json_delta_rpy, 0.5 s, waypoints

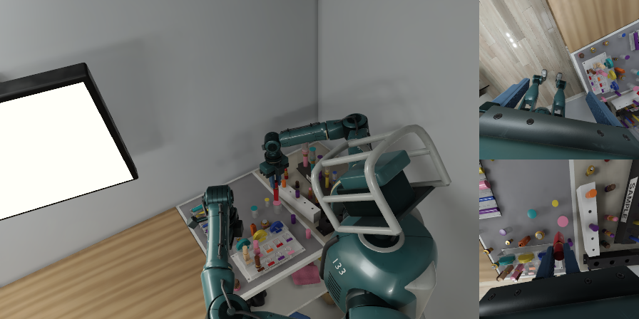R 354 -523 197, 1 1 -100, -71 -70 -2, 18. L 415 -38 385, 0 0 -100, 0 -100 0, 110. Base. Camera 156 614 1253, 22 -75 -62, -98 -18 -13

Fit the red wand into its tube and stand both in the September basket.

{"right": {"position": {"x": -7.3, "y": 77.7, "z": -4.6}, "rotation": {"roll": -0.2, "pitch": 0.0, "yaw": 62.1}, "grip": 0.13}, "left": {"position": {"x": -0.1, "y": 0.2, "z": 0.1}}}
